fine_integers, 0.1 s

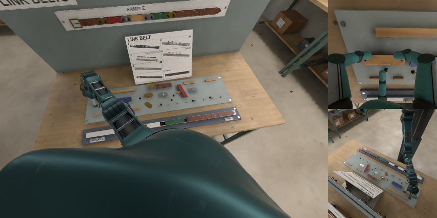R 355 548 27, 0 0 -100, -2 -100 0, 58, tips 0 -37 144, 32 19 143, -33 19 144. Base. Head 19 62. Camera 90 21 713, 44 15 -89, 33 -95 0
35535,54798,2720,31368,-248,73,5783,0,-3687,14371,3225,1862,14345,-3250,1877,14363,0,0,0,3316,10888

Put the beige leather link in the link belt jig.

35758,54785,2203,31375,-263,67,5872,0,-3679,14372,3252,1874,14354,-3277,1888,14372,-13,0,-1,3294,10888
